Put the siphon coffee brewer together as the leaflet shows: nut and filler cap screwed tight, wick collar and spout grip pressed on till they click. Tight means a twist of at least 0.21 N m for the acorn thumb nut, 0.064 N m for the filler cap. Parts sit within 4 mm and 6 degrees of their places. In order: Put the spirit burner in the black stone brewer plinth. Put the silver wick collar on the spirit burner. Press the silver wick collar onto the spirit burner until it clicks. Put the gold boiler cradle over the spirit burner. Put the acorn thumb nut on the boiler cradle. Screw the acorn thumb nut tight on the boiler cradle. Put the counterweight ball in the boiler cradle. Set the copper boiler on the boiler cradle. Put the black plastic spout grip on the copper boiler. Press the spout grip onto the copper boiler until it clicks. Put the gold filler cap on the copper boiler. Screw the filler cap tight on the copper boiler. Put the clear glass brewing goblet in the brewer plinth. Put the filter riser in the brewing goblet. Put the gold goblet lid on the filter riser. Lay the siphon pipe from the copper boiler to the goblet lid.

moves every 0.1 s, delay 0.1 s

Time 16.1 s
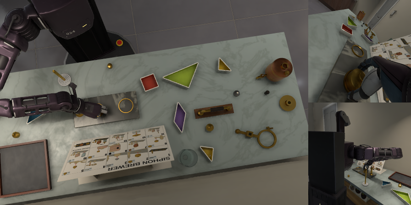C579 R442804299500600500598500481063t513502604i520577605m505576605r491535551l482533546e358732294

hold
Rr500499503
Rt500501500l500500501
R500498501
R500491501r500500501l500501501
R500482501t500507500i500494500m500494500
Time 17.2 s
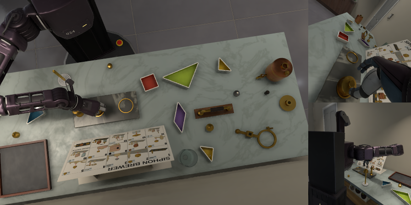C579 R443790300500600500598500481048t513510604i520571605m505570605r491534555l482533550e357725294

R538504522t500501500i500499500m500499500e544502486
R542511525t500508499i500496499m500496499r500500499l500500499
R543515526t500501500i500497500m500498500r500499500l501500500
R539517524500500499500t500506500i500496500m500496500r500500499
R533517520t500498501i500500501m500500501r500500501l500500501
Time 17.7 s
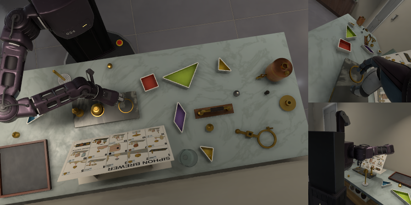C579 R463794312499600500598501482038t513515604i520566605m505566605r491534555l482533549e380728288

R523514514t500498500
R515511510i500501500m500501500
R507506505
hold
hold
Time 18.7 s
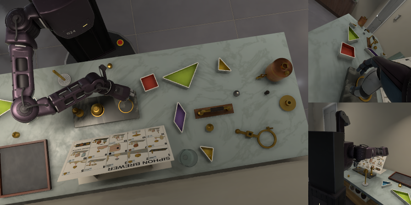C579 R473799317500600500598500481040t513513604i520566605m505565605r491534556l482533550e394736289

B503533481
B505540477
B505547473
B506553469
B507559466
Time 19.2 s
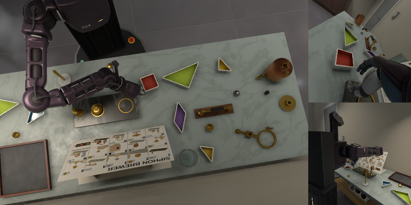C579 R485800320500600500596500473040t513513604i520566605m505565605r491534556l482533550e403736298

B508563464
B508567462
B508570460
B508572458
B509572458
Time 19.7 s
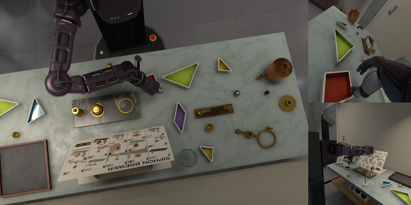C579 R506800323500600500592500460040t513513604i520566605m505565605r491534556l482533550e421736312

B509572458
B509571459
B508569461
B508565463
B507560466
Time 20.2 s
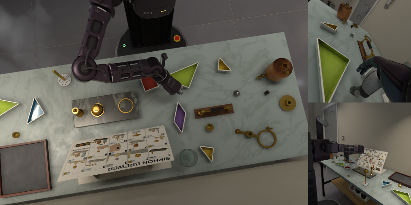C579 R529800323500600500584500446040t513513604i520566605m505565605r491534556l482533550e443736325

B506555468
B505549471
B505543475
B504535480
B503527484
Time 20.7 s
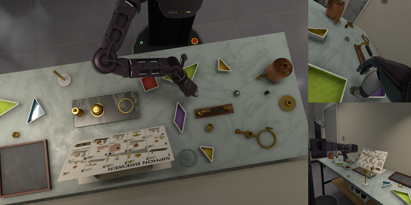C579 R546800321500600500578500438040t513513604i520566605m505565605r491534556l482533550e461736333

B502520489
B501511494
hold
hold
hold
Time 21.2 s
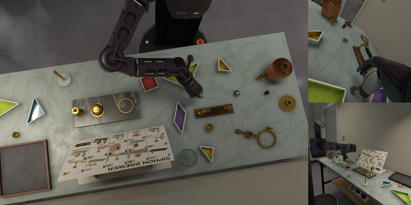C579 R550800320500600500576500436040t513513604i520566605m505565605r491534556l482533550e466736334

hold
hold
R509499501500499500500
R518497501500497500500
R531496500500495500500
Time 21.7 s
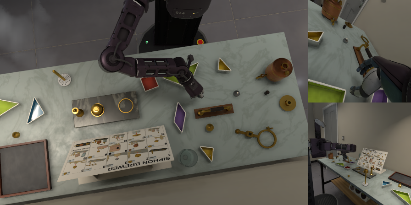C579 R551799320500600500577500436040t513513604i520566605m505565605r491534556l482533550e467736334

R540495500500493500500
R547495500500492500500e543493487
R549495500499491500500e545493489
R551495501499491500500
R551496501500491500500
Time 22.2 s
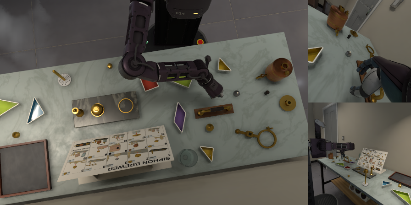C579 R573797320500600500585500448040t513513604i520566605m505565605r491534556l482533550e486734328

R550498500500491500500
R550501500500491499500
R544505501499492499500e538512504
R536508501499494500500e530522506
R524511500500496500500e518529507
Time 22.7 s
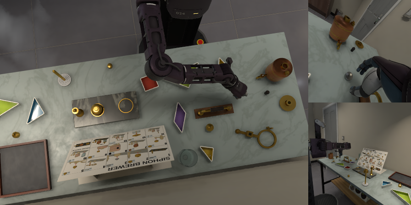C579 R598798320500600500592500461040t513513604i520566605m505566605r491534556l482533550e509735328

R512513500500498500500e508526506
R503509500e502515503
hold
R500500501
hold
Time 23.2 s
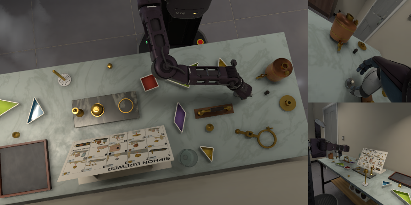C579 R603802320499600500593501464040t513513604i520566605m505566605r491534556l482533550e515745330

R500501501
R499506500500500499500e497511502
R499512500e496520504
R499516500e497525506
R499518500e499525507
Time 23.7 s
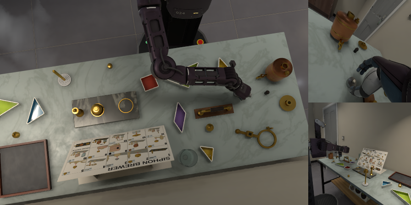C579 R602805320500600500593500464040t513513604i520566605m505566605r491534556l482533550e514749331

R500515500e499521507
R500512501e500516506
R500507501
hold
hold
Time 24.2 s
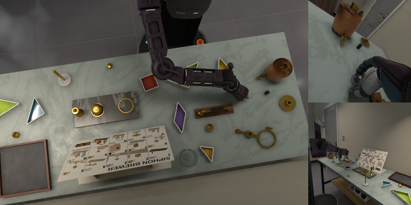C579 R602811319500600500593500464040t513513604i520566605m505566605r491534556l482533550e514758334

Rt500506500i500494500m500494500
Rt500502500i500498500m500498500
Rt500508499i500496499m500497499r500500499l501500499
Rt500504500i500495500m500495500l501500500
Rm500496500
Rt500502501m500496501
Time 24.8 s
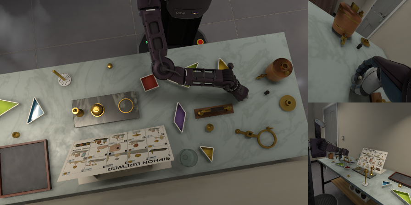C579 R602811319500600500593500464029t513519604i520561605m505561605r491534555l482533550e514758334

Rt500503500i500495500m500495500
Rt500501500i500499500m500499500
Rt500507498i500496499m500498499l500500499
Rt501513496i499495498m500496497r500500497l500500498
Rt501516495i499492498m500493497
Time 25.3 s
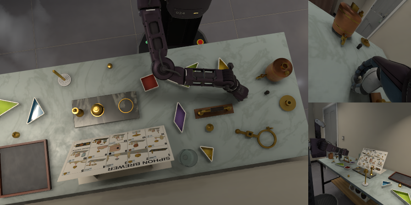C579 R602811319500600500593500464024t513521604i520557605m505558605r492534555l482533550e514758334

R501497501l501500498
R501493501i499491498m500492498r500500498l501500498e499502501
R500486501r500500498
R500481501r500500498l500500498
R500478500r500500498l500500498
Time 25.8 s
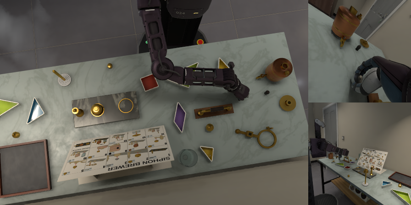C579 R602807319500600500593500464022t513522604i520556605m505557605r492534551l483533546e514758334

R500480501
R500487500r500501498l500501498
hold
hold
hold
R495493500t502515497r500501499l500501499
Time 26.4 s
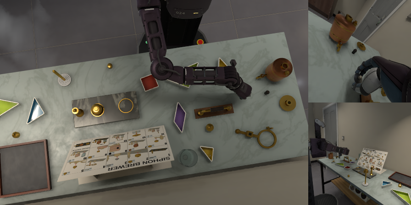C579 R602801319500600500593500464022t513522604i520556605m505557605r492534548l482534544e513754332

R486486499
R472484497
R460486496
R452488495
R447490494e448492500
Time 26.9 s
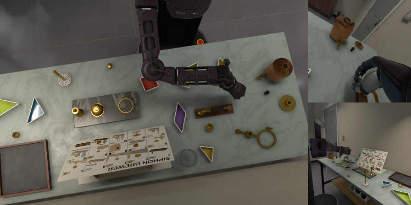C579 R592795318501600500593499464022t513522604i520556605m505557605r492535548l482535543e502752330

R446493494e447492504
R446494494e448492508
R446495493e449493512
R446496493e451492515
R446497494e451492519
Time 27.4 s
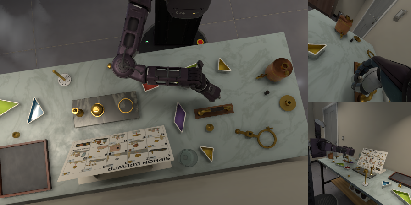C579 R564791315501600500593499464022t513522605i520556605m505556605r492535548l482535543e475748333

R447497494e456492521
R447498494e457491524
R447498494
R446498494
R447498494
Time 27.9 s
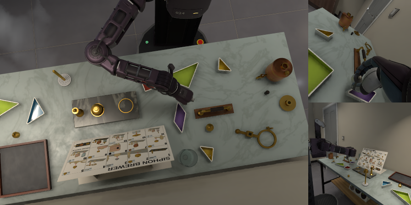C579 R535790311501600500593499464022t513522605i520556605m505556605r492535548l482535543e452744345

R446499493
R447499493
R447499494
R447500494
R447500494
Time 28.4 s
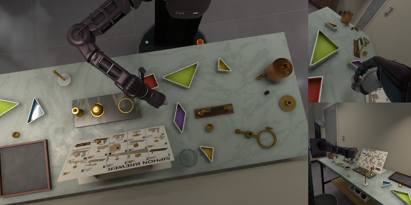C579 R506789308501600500593499464022t513522605i520556605m505556605r492535548l482535543e437742360

R447500494
R447500493
R446501493e492494514
R447501494
R447500494
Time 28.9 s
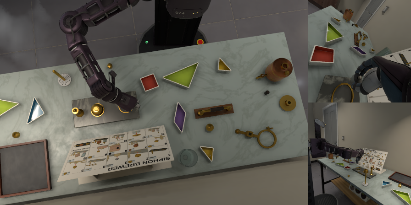C579 R478790304501600500593499464022t513522605i520556605m505556605r492535548l482535543e430740371

R447501494
R448502493
R453502494
R459503495
R471504496
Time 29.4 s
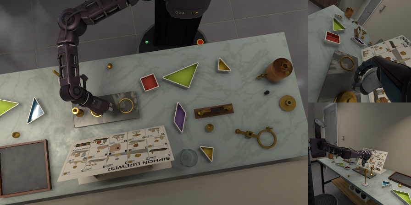C579 R450791301501600500593499464022t513522605i520556605m505556605r492535548l482535543e430740372

R483506498
R493504499
R499501500
hold
hold
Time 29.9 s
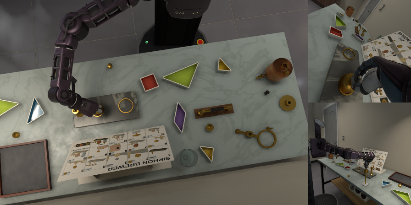C579 R441793299501600500593499464022t513522605i520556605m505556605r492535548l482535543e431741369

R502501500
R502503500
R502506501
R501507501
R501506501t502516495m500494498r499501499
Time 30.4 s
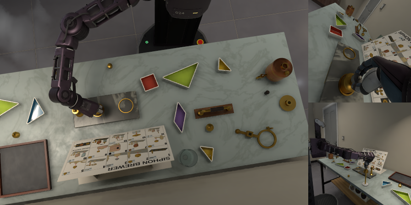C579 R441794299500600500593500464022t513522605i520556605m505556605r492535548l482535543e431742369

R501504501
R501502501
hold
hold
Rt501512497i499494498m500495498
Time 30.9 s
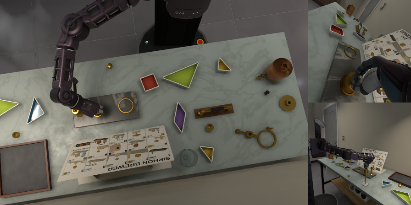C579 R441797299500600500593500464022t513522604i520556605m506557605r491536547l482535543e432743369

Rt500504499i500498499m500498499
Rt500499500i500501500m500501500
Rt500497500i500503500m500503500
Rt500495500i500505500m500505500
Rt500495500i499507500m500506500r500499504l500500502
Ri499504500m500504500r500499503l500499503
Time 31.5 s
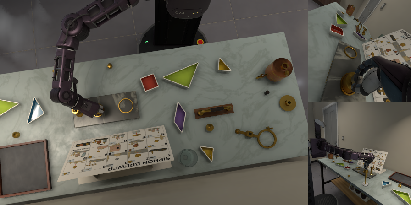C579 R441797299500600500593500464028t513519604i521559605m506560605r491536547l482535543e432743369

Rm500501500r500498506l501498505
R501498500r500500503l500499503
R501492500r500501503l500500503
R502486500r500500502l500500501
R501488501l500500501
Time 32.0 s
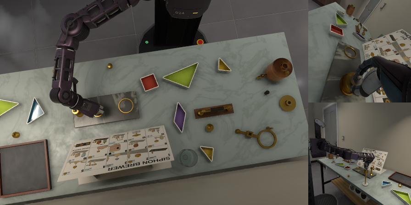C579 R441796299500600500593500464036t513515604i520563605m506563605r491535553l482533548e432742369

Rl501500501
Rr500500501
Rt500506500i500494500m500494500r500499501l501500501
Ri500496500m500496500
Rt501520495i499491498m499491497r500500499l500500499
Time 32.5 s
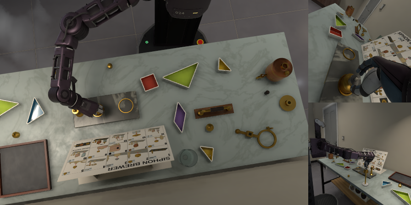C579 R441793299500600500593500464030t513518604i520560605m506560605r491534555l482533549e431741369

Rt500504500i500495500m500495500r500500501l500500501
Rt500501501r500500501
Rt499497502i501498501m500498502r500500501
Rt500501501i500497501m500497501
Rt501516495i499492498m499492497r500500499l500500499
Rt500502500i500498500m500499500l500499500
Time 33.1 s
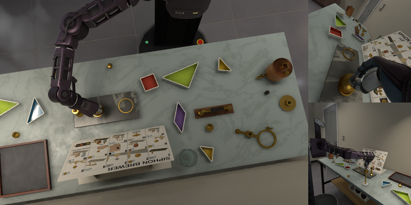C579 R441793299500600500593500464016t513525605i520553606m505553605r491534556l482533550e431741369

hold
Rt499493502
R502503501t500497501m500501500
R502506501
R501508500e501499497
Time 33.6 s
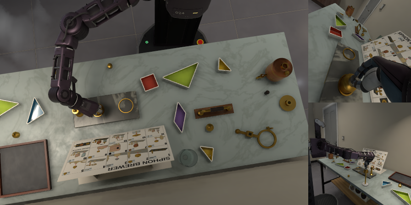C579 R441793299500600500593500464012t513527605i520551605m505552605r491534555l482532550e431742369

R500510501e501500498
R500512501m500501502
R499514501i500501500
R499516500
R499516500t500503499m501502503
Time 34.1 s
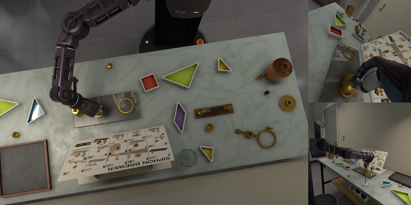C579 R442794299501600499593499464013t512525605i520551605m505550603r491534555l482532550e431741369

Rm501503504
R499515501t501504499
R499509501t501505499i500499500m500504503
R498502501t501515496i499494498m500499501r500500499l501501498
R499496501t502524491i498489496m499494498r500500497
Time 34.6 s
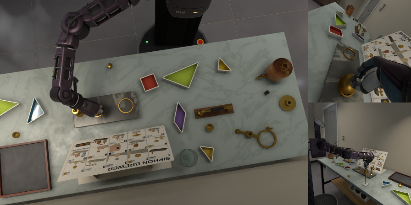C579 R442794299501600499593499464014t513525604i520552605m505550603r491534555l482532550e431741369

R500492501t503527488i498488495m499490496
Rt503520492i498489496m499492497l501500498
R502496501t501508497i500495499m500495498r500500498
Rt500498501i500499500m501498499r500500498l500500498
Rt499495502i500501501m501500500r500500498l500500498
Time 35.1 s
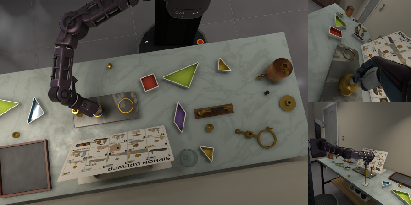C579 R441792299500600500593500464000t514539601i519545604m504549604r492534552l483533547e431740369

Rt499494502i500503501m501501500r500500498l500500498
Rr500501499l500501499
Rt500499501i501500500m500499500
R501499500t499493502i501504501m500502501r500500505l500499504
Rt499494501l500499504
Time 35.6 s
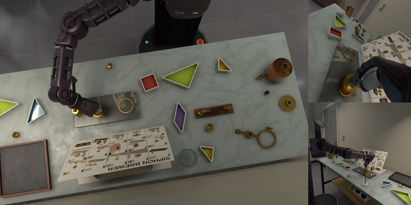C579 R441792299500600500593500464004t513532603i520548605m505550604r492534550l482534545e431740369

R501498500t500491501i500508501m500506501
Rt500487500i500513500m500513500r500500502
Rl501500501
hold
hold
